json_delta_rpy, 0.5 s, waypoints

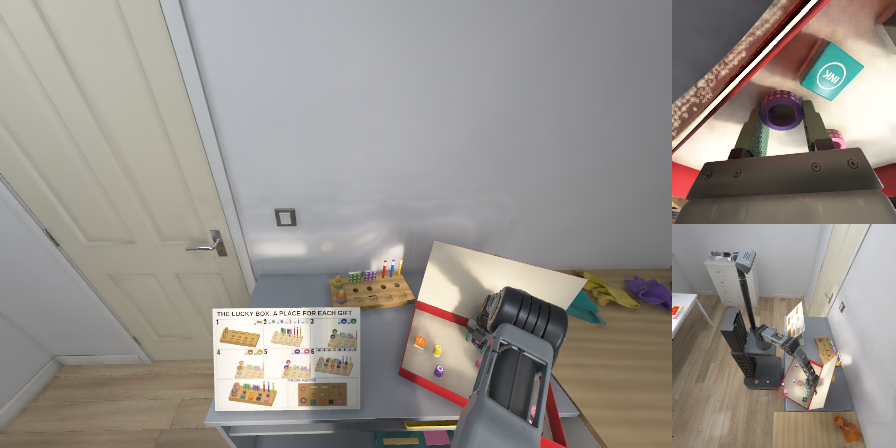R 489 -339 18, 0 -1 -100, -83 -55 0, 43. Base. Camera 30 167 808, 85 1 -53, 1 -100 0

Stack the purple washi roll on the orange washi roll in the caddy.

{"arm": {"position": {"x": 0.8, "y": 1.7, "z": 49.5}, "rotation": {"roll": -0.1, "pitch": 0.2, "yaw": 0.2}, "grip": 0.41}, "base": {"forward": 0.1, "left": 0.0, "turn_left": 0.0}}
